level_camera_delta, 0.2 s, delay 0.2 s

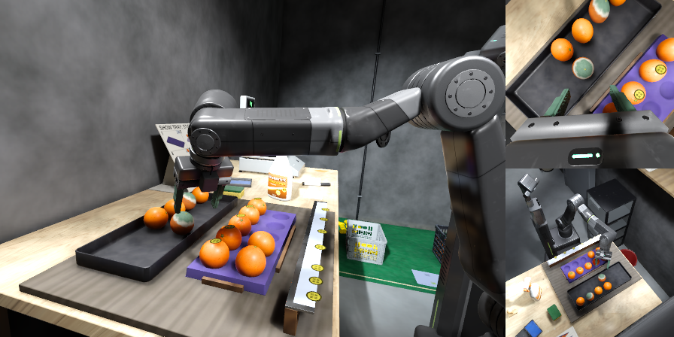R -116 203 587, -22 89 40, 87 0 49, 76. Base. Camera 319, 1 19 98, 100 -5 0

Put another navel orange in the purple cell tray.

R415503542498494500500 B500500500
